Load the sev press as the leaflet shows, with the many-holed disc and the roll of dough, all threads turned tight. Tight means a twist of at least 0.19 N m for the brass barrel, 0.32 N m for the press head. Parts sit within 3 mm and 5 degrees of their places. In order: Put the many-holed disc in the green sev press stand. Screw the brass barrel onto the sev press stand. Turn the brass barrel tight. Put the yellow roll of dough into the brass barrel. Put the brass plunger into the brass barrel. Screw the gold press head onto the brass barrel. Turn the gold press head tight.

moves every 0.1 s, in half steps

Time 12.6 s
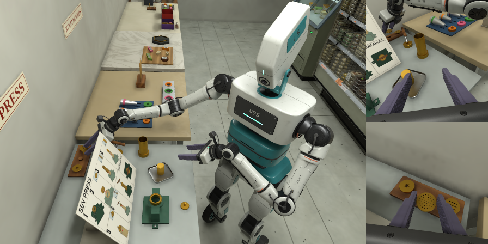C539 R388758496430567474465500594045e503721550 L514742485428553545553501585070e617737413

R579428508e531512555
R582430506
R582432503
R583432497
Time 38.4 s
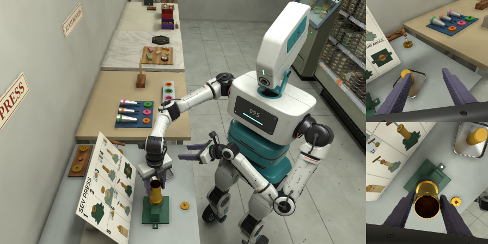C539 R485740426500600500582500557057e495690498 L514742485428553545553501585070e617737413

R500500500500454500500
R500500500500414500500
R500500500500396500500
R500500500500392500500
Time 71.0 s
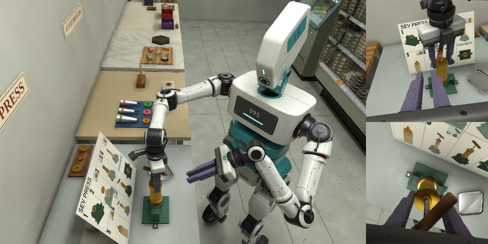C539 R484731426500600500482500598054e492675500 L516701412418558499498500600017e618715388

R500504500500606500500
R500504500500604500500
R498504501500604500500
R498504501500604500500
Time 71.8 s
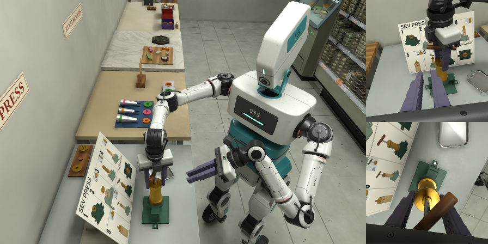C539 R484731426500600500597500524054e492678499 L516701412418558499498500600017e618715388

R498504501500522500500
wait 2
R498504501500500500540
R498504501500500500540
R498504501500500500540
R498504501500500500540
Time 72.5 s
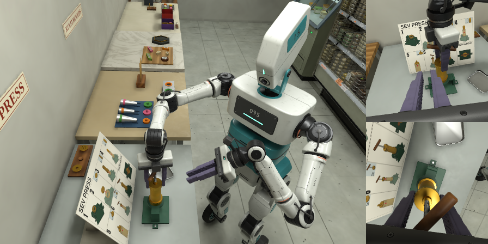C539 R484731426500600500598500520055e492678499 L516701412418558499498500600017e618715388

R498504501500500500540
R500500500500500500540
R500500500500500500524
hold
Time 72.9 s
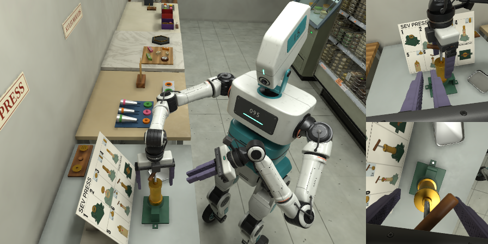C539 R484731426500600500598500520118e492678499 L516701412418558499498500600017e618715388

hold
hold
R500500500500476500500
R500500500500432500500
R499500498500402500500
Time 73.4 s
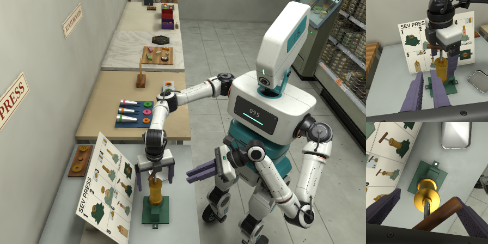C539 R484732426500600501590500543118e492678499 L516701412418558499498500600017e618715388

R500500497500394500500
R502500499500394500500
R500500500500394500500
R500500500500394500500
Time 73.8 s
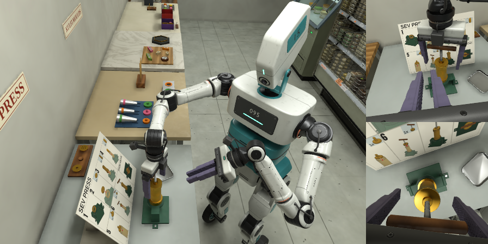C539 R484732426500600500531500595118e492676499 L516701412418558499498500600017e618715388

R500500500500394500500
R502500499500392500500
R502498499500392500500
R500500500500394500500
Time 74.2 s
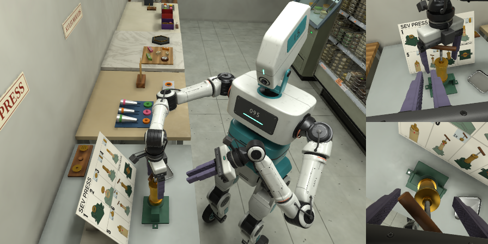C539 R485731425500600500451500587118e492675499 L516701412418558499498500600017e618715388

R500500500500394500500
R500500500500394500500
R500500500500394500500
R500500500500392500500
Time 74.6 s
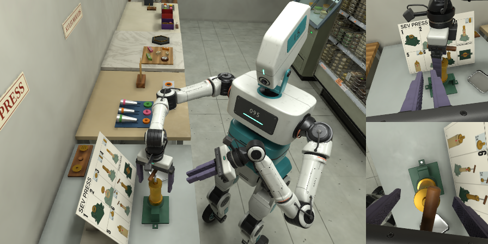C539 R484731425500600500406500534118e492674500 L516701412418558499498500600017e618715388

R500500500500392500500
R500500500500394500500
R500500500500394500500
R501500502500394500500
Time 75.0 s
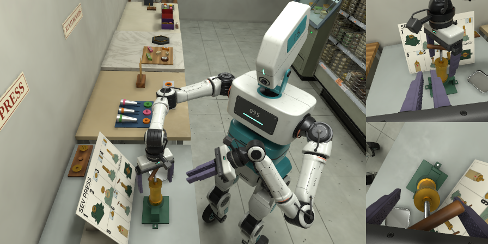C539 R485732425500600500417500445118e491673500 L516701412418558499498500600017e618715388

R501500502500394500500
R500500500500394500500
R500500500502392499500
R500500500502392499500
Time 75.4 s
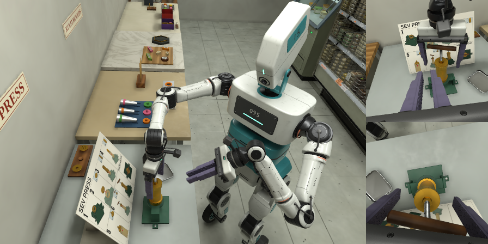C539 R485731426500600500484500401118e491673500 L516701412418558499498500600017e618715388

R500500500500394500500
R500500500498394501500
R498500501500394500500
R498500501500394500500
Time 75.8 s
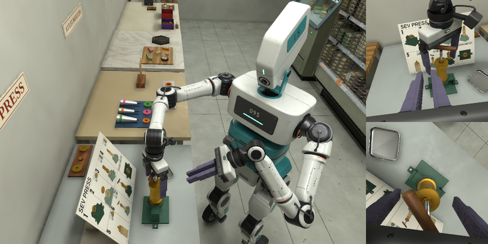C539 R485731426500600500553500415118e491672500 L516701412418558499498500600017e618715388

R500500500500394500500
R500500500500418500500
R500500500500460500500
hold
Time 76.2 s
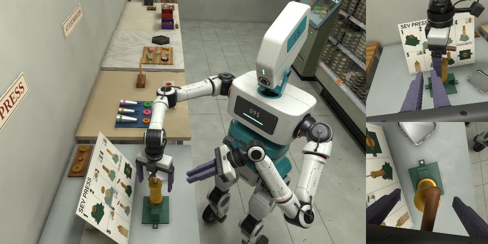C539 R485732426501600500594499467118e491672500 L516701412418558499498500600017e618715388

hold
R499500498501502502460
R499500498500502500460
R500500500500500500460
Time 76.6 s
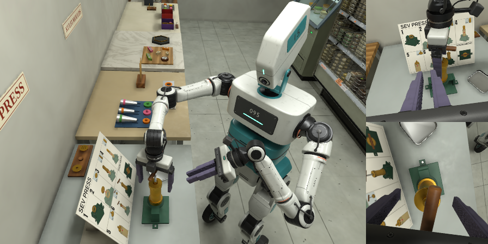C539 R484732426500600501595500468118e491672500 L516701412418558499498500600017e618715388

hold
hold
R502500499500500500460
R502500499500500500460
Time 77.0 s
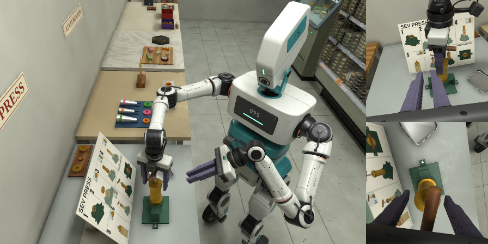C539 R484732426500600501595500468078e491672500 L516701412418558499498500600017e618715388

R500500500500500500460
R500500500500500500460
R500500500500500500490
R500500500500508500490
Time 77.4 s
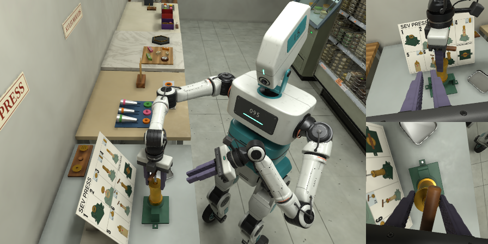C539 R485732426500600501595500468055e491672500 L516701412418558499498500600017e618715388

R500500500500546500490
R500500500500586500500
R500500500500604500500
R500500500500606500500
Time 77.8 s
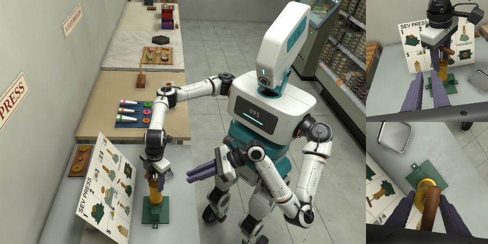C539 R485732426500600500564500423055e491672500 L516701412418558499498500600017e618715388

R500500500500606500500
R500500500500608500500
R500500500500608500500
R500500500500608500500
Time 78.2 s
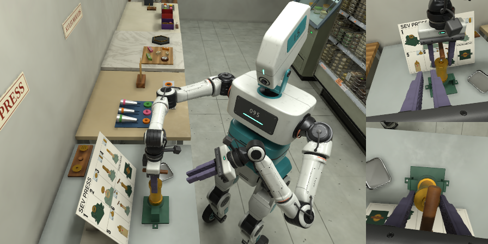C539 R485732426500600500487500401055e491673500 L516701412418558499498500600017e618715388

R500500500500608500500
R500500500500606500500
R500500500500606500500
R500500500500608500500
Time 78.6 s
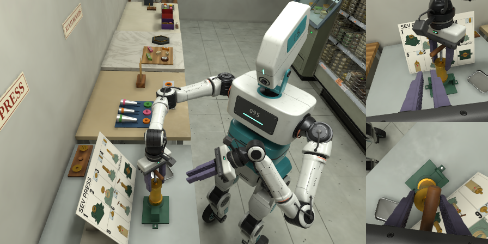C539 R485732426500600500425500434055e491673500 L516701412418558499498500600017e618715388

R500500500500608500500
R500500500500608500500
R500500500500608500500
R500500500500606500500
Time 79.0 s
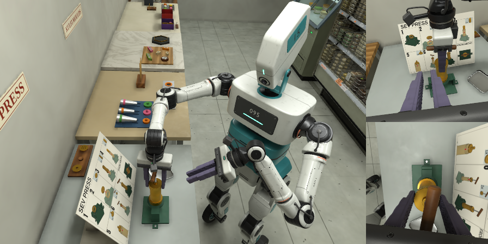C539 R485732426500600500401500510055e491674500 L516701412418558499498500600017e618715388

R500500500500606500500e502512499
R500500500500608500500
R500500500500608500500
R500500500500606500500
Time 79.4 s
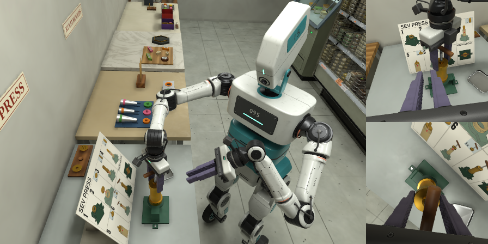C539 R485732426500600500448500586055e492676500 L516701412418558499498500600017e618715388

R500500500500606500500
R500500500500608500500
R500500500500608500500
R500500500500608500500
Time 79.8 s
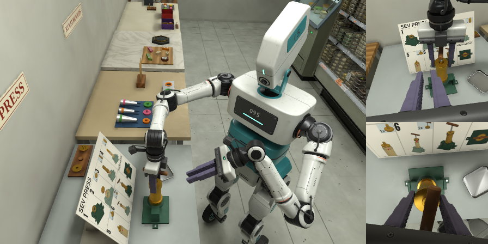C539 R485732426500600500527500596055e492677499 L516701412418558499498500600017e618715388

R500500500500608500500
R500500500500606500500
R500500500500606500500
R500500500500600500500
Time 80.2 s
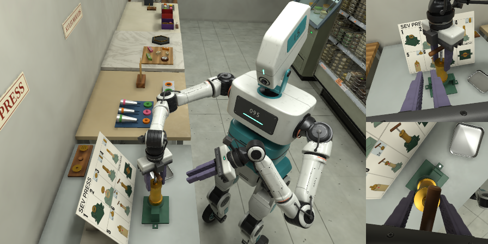C539 R485732426500600501589500545055e492678499 L516701412418558499498500600017e618715388

R500500500500562500500
hold
R500500500500504500500
hold
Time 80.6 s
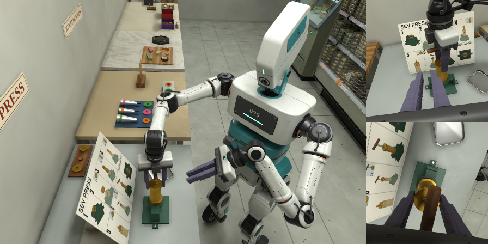C539 R485732426500600501598500519055e492678499 L516701412418558499498500600017e618715388

hold
R500500500500500500540
R500500500500500500540
R500500500500500500540
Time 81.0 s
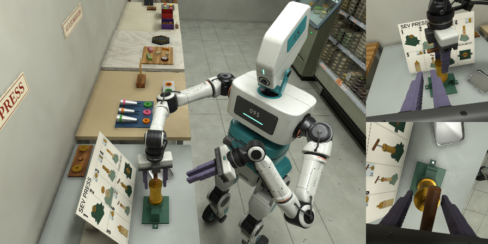C539 R485732426500600501598500519076e492678499 L516701412418558499498500600017e618715388

R500500500500500500540
R500500500500500500532
hold
R500500500500492500500
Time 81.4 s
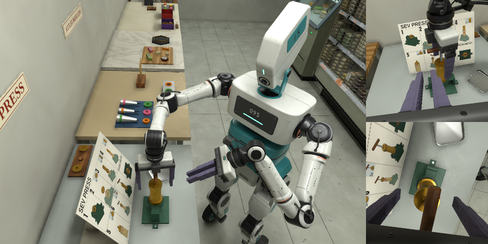C539 R485732426500600501598500520118e492678499 L516701412418558499498500600017e618715388

R500500500500454500500
R498498501500412500500
R498498501500394500500
R500500500500392500500
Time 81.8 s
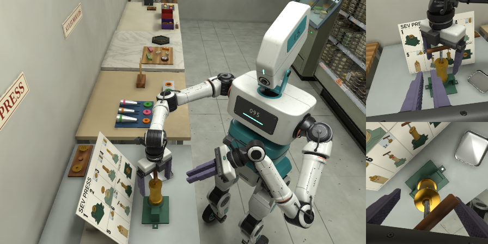C539 R484732426500600500565500576118e492677499 L516701412418558499498500600017e618715388

R502502499500392500500
R500500500500392500500
R500500500500392500500
R500500500500392500500
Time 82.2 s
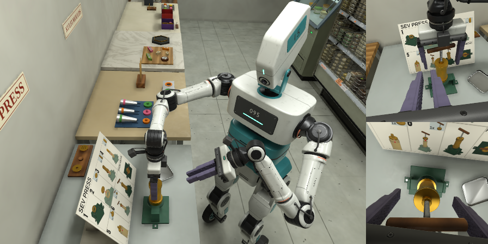C539 R484732426500600500488500599118e492676499 L516701412418558499498500600017e618715388

R500500500500392500500
R500500500500392500500
R500500500500392500500
R500500500500392500500
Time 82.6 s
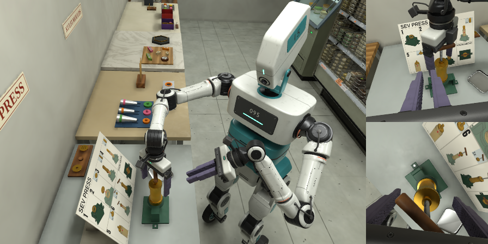C539 R484732426500600500419500558118e492675500 L516701412418558499498500600017e618715388

R500500500500392500500
R500500500500392500500
R500500500500392500500
R500500500500392500500
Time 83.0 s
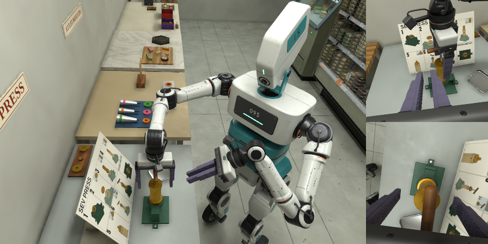C539 R485732426500600500402500479118e491674500 L516701412418558499498500600017e618715388

R500500500500392500500
R500500500500392500500
R500498500500392500500
R500498500502392499500
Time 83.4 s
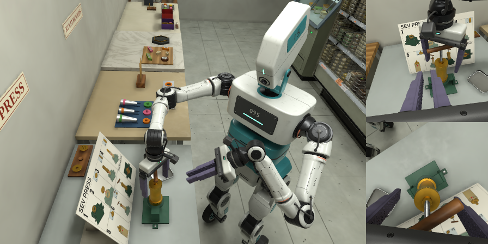C539 R484732426500600500450500413118e491673500 L516701412418558499498500600017e618715388

R500500500502394499500
R500502500500392500500
R500502500500392500500
R500500500500392500500
